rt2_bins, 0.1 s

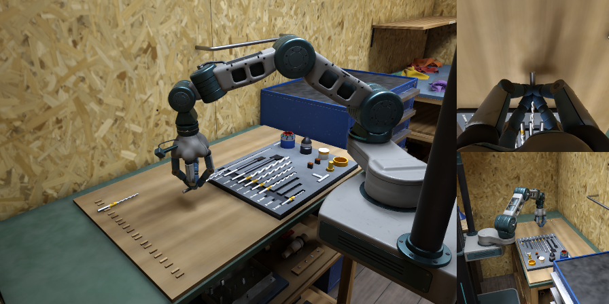R 521 251 81, 1 -5 -100, 71 -71 4, 6, tips 0 -13 156, 12 0 156, 0 12 156, -13 0 156. Base. Camera -178 757 567, 67 -62 -42, -69 -73 -3

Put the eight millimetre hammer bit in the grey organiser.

0 115 112 128 124 128 128 255 128 129 127 127 128 127 128 127 127 129 128 127 128 128 128
